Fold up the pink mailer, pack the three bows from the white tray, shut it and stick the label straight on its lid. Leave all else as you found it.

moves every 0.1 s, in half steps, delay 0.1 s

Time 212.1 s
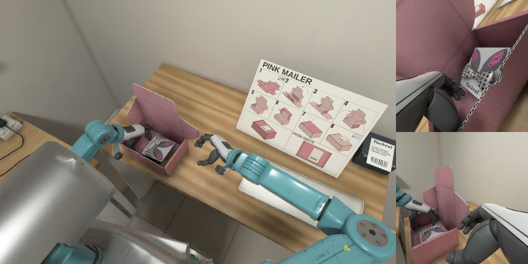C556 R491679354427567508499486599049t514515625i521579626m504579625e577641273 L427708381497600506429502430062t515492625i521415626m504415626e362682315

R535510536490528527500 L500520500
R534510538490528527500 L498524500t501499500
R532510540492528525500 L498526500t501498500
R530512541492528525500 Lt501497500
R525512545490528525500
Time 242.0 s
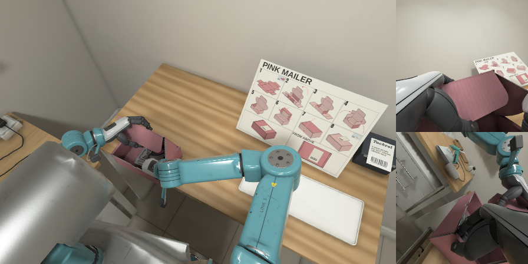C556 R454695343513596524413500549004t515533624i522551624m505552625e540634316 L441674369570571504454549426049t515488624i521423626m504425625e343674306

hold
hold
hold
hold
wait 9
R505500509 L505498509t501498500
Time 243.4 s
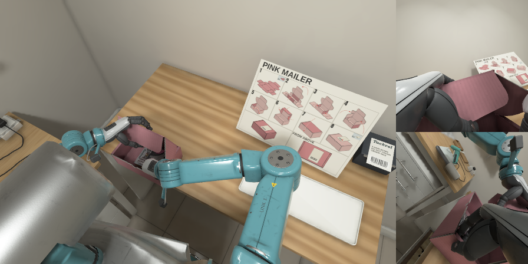C556 R454695343513596524413500549004t515533624i522551624m502552625e540634316 L441674369570571504454549426049t515488624i521423626m504425625e343674306

R509500518 L510492516t500499500i500501500
R511500520i498481490m503485492 L511486520t500501500i500499500m500499500
R511500520 L509482520t500501500i500498500m500498500
R511500520 L509478520496500499500t501502500i500497500m500497500
R513500522 L511474522494500501500t501502500i500497500m500497500
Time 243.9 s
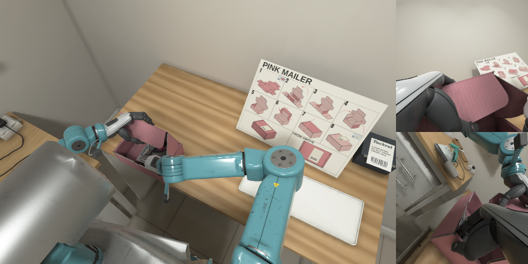C556 R456695347513596524413500549004t515533624i520551624m505552626e542633316 L443671373571571503455549425054t514491624i521421625m504424625e346674311

R514500525 L510466524494498501500t501506500i500491500m500488500
R513500522e506488499 L508462524494498501500t500512500i500485499m500481499
R513500522 L506458523489500502500t500518499i500481499m500476499
R511500522 L505454521485500504500t500518498i500483499m500480500
R508500515 L501448516479500505500t500510498i500491499
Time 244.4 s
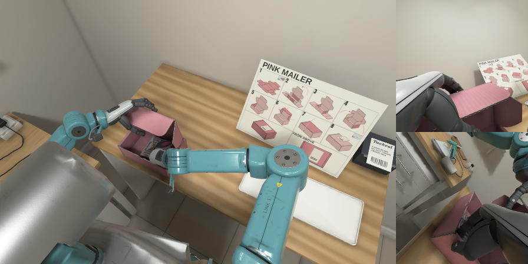C556 R459695353513596524413500549004t515533624i520551624m505552626e544631315 L445661379569572497454541422091t515507624i521401625m504401625e351670322

L500444512472500508500t500502499i500495499m500496500
L500444510466500509500t500499500i500499500
L502448511464500508500t500491502i500506501m500503500
L508458513464500508500t500488502i500514501m500508500
L511470518464500510500i500514501m500513501
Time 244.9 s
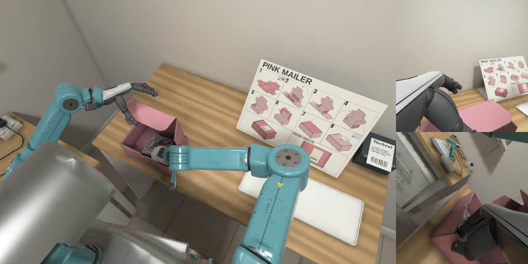C556 R460695354513596524413500549004t515533624i520551624m505552626e544630315 L445649381565573479452518414096t515511623i521395625m504394625e356660333

Rt504534484i499482491m500485491 L517484523464500510500t500493500i500504500m500513500
L522496528464500508500t500495500i500503500m500505500
L527512531466500507500t500499500i500501500m500499500
L529524531472500508500t500493501i500507500m500501500
L521520520485500506500t500499500i500501500m500503500
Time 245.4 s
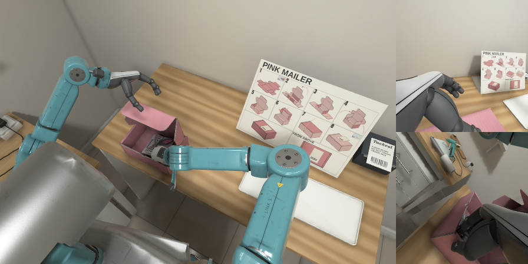C556 R460695354513596524413500549004t515533624i522551624m503552626e544631315 L450645387559567455452484414076t515499624i521409625m504406625e368651344

Lt500494500i500503500m500503500
L500502500500498500500t500501500i500498500m500502500
hold
Lt500503500i500498500
hold
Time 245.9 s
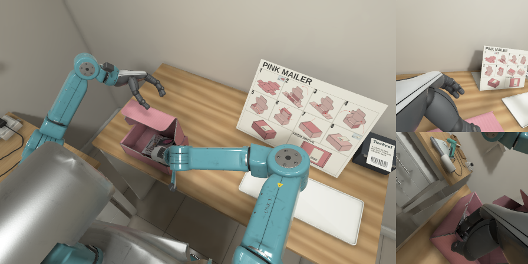C556 R460695354513596524413500549004t515533624i522551624m503552625e544631315 L452648389558565450452477415073t515497625i521410626m504409625e372650345

hold
hold
R502500498
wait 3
L495518483504500501500
L489538466506498501500t500493500i500504500m500503500
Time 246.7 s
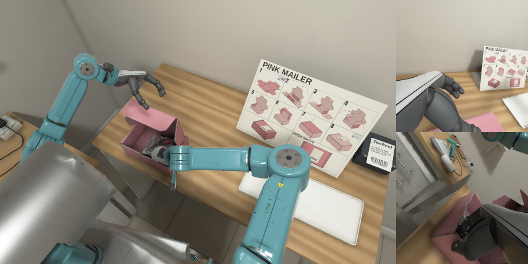C556 R460695354513596524413500549004t515533624i522551624m503552625e544631315 L452648389558565451452478415073t515497625i521410625m504409625e371651345

L487548466504498503500t500499500i500502500m500502500
L492546476501502508500t500494500i500504500m500505500
L496542485498502512500i500504500m500505500
L498536489496502512500t500497500i500504500m500505500
L497528493496502510500t500497500i500505500m500505500
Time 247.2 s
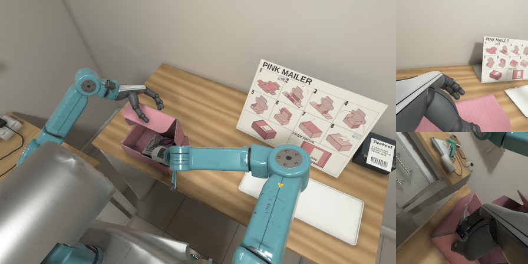C556 R460695354513596524413500549004t515533624i522551624m503552625e544631315 L450659382554569452454477414064t516493625i521414625m504414625e366656341

L498520498499502508500t499497500i500505500m500505500
L500516500499502506500t499501500i500505500m500505500
L502514500497502506500t499497500i500502500m500501500
Ri497483492m502484491 L502512500497500506500t499493500i500502500m500501500
Rt503526490i498487494m502488493 L502510500497500504500t500491500i500503500
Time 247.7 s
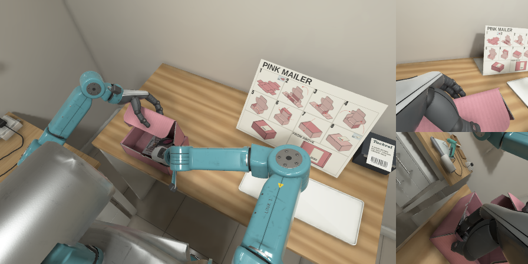C556 R460695354513596524413500549004t515533624i522551624m503552625e544631315 L450664381548571449454472416057t516492625i521420625m504420625e367656341

Rt501509497i499496498m501496498 Lm500502500
Rt500499500i500501500m499500500 L500504500i500503499m500504499
Rt499499500i499501500m497501500 L500504500t500494499i500503499m500505499
R500502500t499499500i500502500m498502500
Rt499498500i500502500m499502500 Lt500494499i500502500m499505500
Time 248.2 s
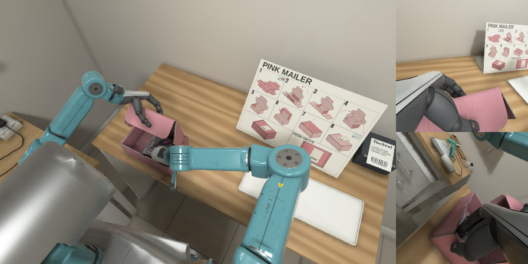C556 R460694354513596524413500549007t516531624i523553625m504553626e544631315 L450665382547572449454470416050t516487625i521424625m505420625e368656341

Rt500495500i500507500m499507500 Lm499505500
Rt500490499i499514500m500514499
Rt500492500i499514500m501514499
Rt500497500i499510501m501510500
hold
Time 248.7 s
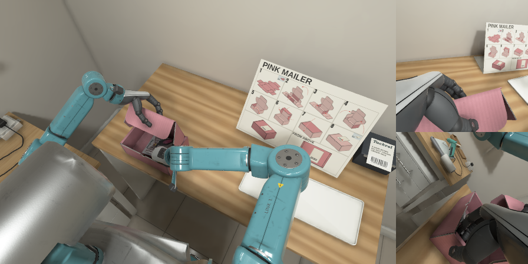C556 R460695354513596524413500549028t515523624i522565625m503565625e544631315 L450666382547572449454470416047t516485624i521426625m504421625e368656341

hold
Rt500501500m500501500 Lt500497500i500499500m500503499
Lt500499500
Li500498501m500502500
Lt500499500
Li500499500m499503500
Lm499502500
R500496498
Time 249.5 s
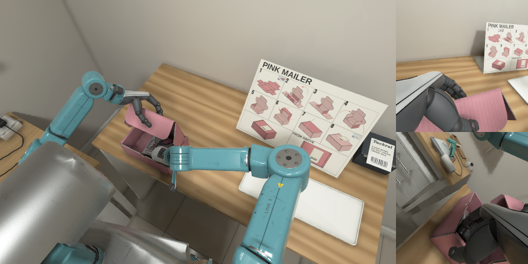C556 R460695354513596524413500549032t515523624i522569626m504570625e544631315 L450666382547572449454470416049t516487624i521424625m504422625e368656341

R499474492 Lt500497500m500502500
R503452482499502504500 Lt500495500i500501500m500503500
R524450476502508512500 Lt500494500i500502500
R551460472505514519500
R565470474506520525500 Li500502500m500505499
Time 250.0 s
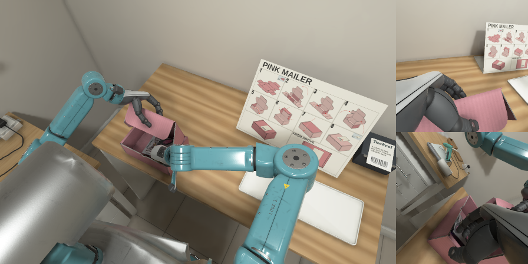C556 R462687351510596524414496551032t515523624i522569626m504570625e548628312 L450666382547572449454470416048t516486625i521425625m504421626e368656341

R562478478505522529500e579520426 Lt500497499m500504499
R547486487505524529500 Li500499500
R531492497505524529500 Lt500499500m499503500
R517496505505522529500i500501500
R513496508507522530500 Li500499500
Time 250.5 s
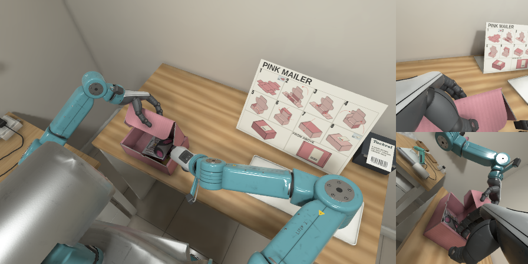C556 R475681346489595530432470568032t515523624i522569626m504570625e567637293 L450666382547572449454470416047t516486624i521426625m504422625e368656341

R511496510507524530500
R511498510507524532500 Lt500498500
R508496513507524532500
R507492519505524529500 Lt500497500
R503486533505524529500
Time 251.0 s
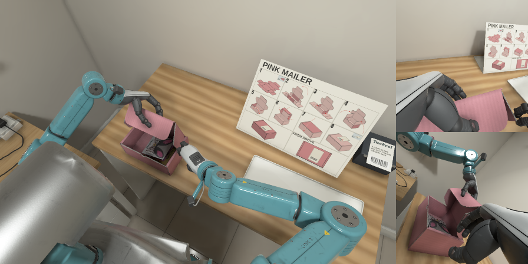C556 R477679350471587540460451577032t515523624i522570626m504570625e569650283 L450666382547572449454470416049t516487625i521425625m504422626e368656341

R499480544508522528500
R493480543506518523500
R486486536505514517500e477522519
R480492523503508509500e478514521
R476498512e479512519
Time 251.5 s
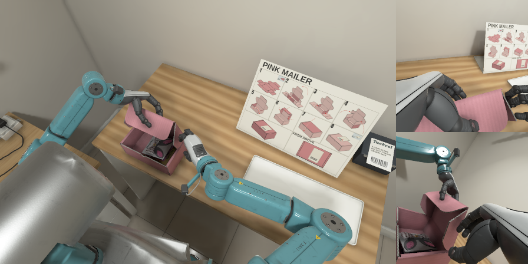C556 R476675359461578549483441579032t515523624i522570626m504570625e565657285 L450666382547572449454470416048t516487625i521425625m504422626e368656341

R475502506e481512517
R475502504e483510517
Ri499500500
R494500501
hold
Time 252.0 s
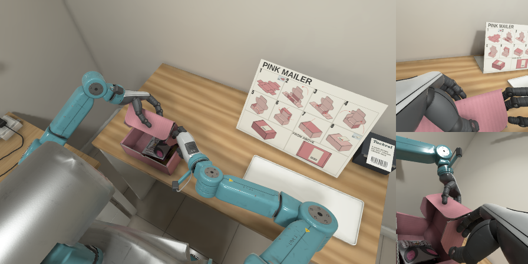C556 R470675361461577550484441579032t515523624i521570626m504570625e560659289 L450666382547572449454470416048t516487625i521425625m504423626e368656341

hold
R497506493 L495504491507500497500
R494510489i501500500 L493508483515500492500
R492514487 L489510478520500491500
R494514487 L489512480520500489500
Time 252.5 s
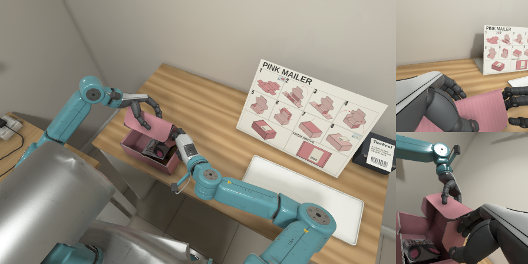C556 R469676360461577550484441579032t515523624i521570626m504570625e560660289 L449667380550573454453478414049t516487625i521425625m504422626e365658339

R494516487 L489514480520500489500
R494514489 L489514480518500489500
R495510493 L494510487511500494500
L497504493
L500502498
